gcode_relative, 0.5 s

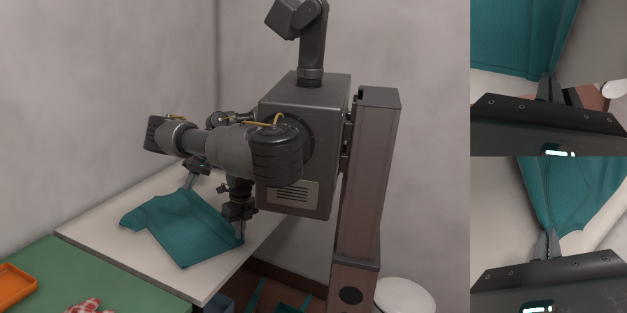R 529 -284 29, 31 40 -86, 53 68 51, 4. L 237 -47 30, 0 0 -100, -62 -79 0, 4. Base. Camera -73 954 764, 28 -87 -40, -95 -31 1

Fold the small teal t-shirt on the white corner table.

T1 G91 G1 X-3.0 Y-4.5 Z-4.3 A0.0 B0.0 C0.0 S1.2
T2 G91 G1 X-3.2 Y-4.4 Z-4.7 A0.0 B0.0 C0.0 S1.2
